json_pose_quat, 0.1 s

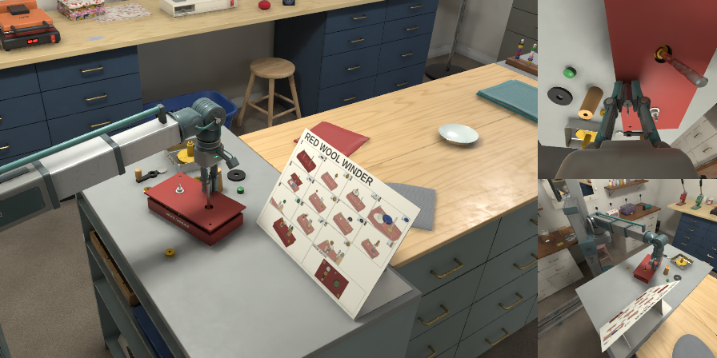R 382 -666 81, -1 1 -100, -60 80 1, 13. Base. Camera -911 -515 986, 80 -20 -56, -22 -98 4
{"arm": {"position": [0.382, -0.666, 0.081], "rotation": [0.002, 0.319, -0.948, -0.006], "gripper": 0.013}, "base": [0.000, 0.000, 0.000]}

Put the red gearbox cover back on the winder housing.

{"arm": {"position": [0.382, -0.666, 0.074], "rotation": [0.003, 0.319, -0.948, -0.008], "gripper": 0.000}}
